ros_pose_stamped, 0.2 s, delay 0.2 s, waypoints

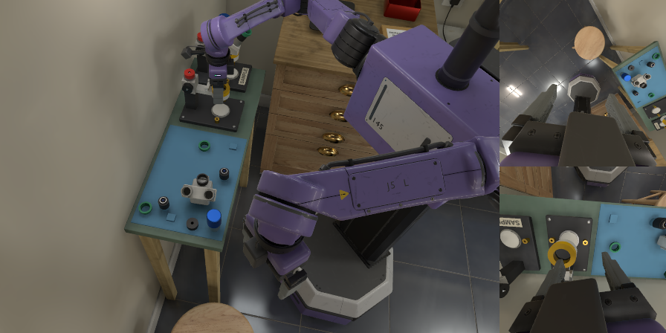R 336 -482 157, 0 0 -100, 48 88 0, 71. L 576 113 405, 0 0 -100, 0 -100 0, 94. Camera 749 259 1012, -34 -44 -83, -85 53 6
right_pose: {position: {x: 0.3362, y: -0.4818, z: 0.1571}, orientation: {x: -0.247, y: -0.969, z: 0.001, w: 0.000}}
right_gripper: {position: 0.0706}
left_pose: {position: {x: 0.5757, y: 0.1130, z: 0.4049}, orientation: {x: -1.000, y: 0.000, z: 0.000, w: 0.000}}
left_gripper: {position: 0.0940}

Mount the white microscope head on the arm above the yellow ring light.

right_pose: {position: {x: 0.3713, y: -0.4378, z: 0.1506}, orientation: {x: -0.416, y: -0.909, z: 0.001, w: 0.001}}
left_pose: {position: {x: 0.5756, y: 0.1126, z: 0.4048}, orientation: {x: -1.000, y: -0.007, z: 0.000, w: 0.000}}
